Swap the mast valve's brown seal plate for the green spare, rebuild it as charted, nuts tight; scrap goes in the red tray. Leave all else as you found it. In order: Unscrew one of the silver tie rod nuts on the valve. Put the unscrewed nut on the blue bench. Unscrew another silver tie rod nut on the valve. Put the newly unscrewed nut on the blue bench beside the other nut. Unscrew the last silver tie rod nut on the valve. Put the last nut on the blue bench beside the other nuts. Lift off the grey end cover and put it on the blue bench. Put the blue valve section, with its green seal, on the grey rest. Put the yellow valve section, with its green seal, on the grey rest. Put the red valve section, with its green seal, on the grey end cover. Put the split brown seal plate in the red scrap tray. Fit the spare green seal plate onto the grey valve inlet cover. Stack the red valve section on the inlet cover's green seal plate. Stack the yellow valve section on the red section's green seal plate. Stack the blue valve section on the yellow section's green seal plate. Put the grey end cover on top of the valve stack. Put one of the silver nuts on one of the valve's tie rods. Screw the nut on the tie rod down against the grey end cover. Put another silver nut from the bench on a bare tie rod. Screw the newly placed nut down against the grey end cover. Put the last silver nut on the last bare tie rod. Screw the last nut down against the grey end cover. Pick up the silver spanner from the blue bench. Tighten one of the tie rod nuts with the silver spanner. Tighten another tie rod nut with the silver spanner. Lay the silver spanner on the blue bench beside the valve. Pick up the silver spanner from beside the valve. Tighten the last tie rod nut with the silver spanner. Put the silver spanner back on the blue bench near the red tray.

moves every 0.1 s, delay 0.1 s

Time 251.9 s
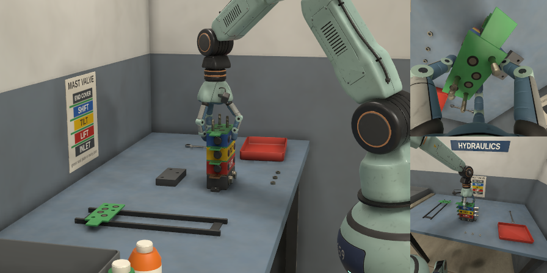C513 R506594664500600500403500523062t500448647i528517646m472517646e555489606

Rt500525495i478485488m523485488
Rt500530493i483485491m518484490
Ri490485494m510484493
Rt500528494i493484495m506483495
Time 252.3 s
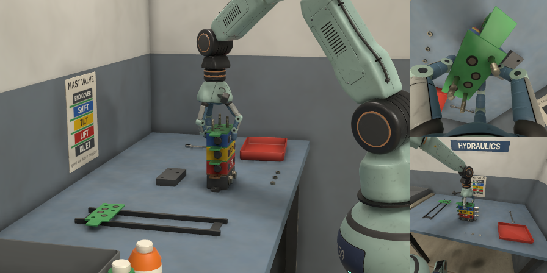C513 R506594664500600500403500522045t500449646i514514642m486514642e555489606

Ri494483494m506482494
hold
R500499500i495482494m505481493
R500494500
R500486500i496482495m504481494
R500475500
R500466500i497481494m503480494
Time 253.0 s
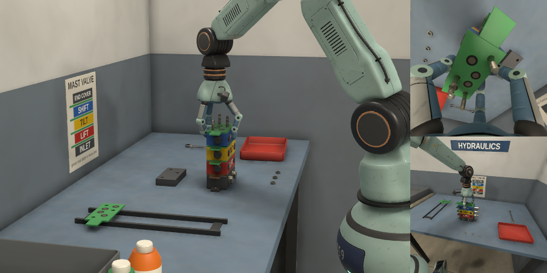C513 R505591664499600500403500523045t500448646i515514643m486514643e557488605

R500459500
R500459500i499481495m502480494
R501466500
R501476500i500481495m501480494
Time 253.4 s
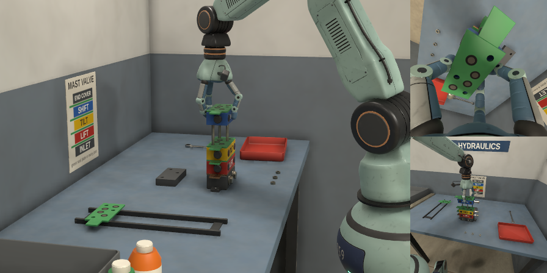C513 R505576664499600500403499522046t500447646i515512643m485512643e560485602

R500487499
R500493499
hold
hold
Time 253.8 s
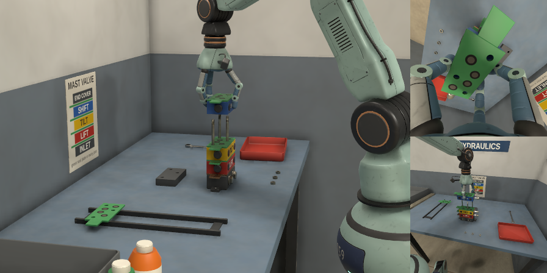C513 R505572664499600500403499522046t500446646i516512643m485512643e561485601

R499496491
R498496480
R496496466i485488490m515488490
R494496456500499499500
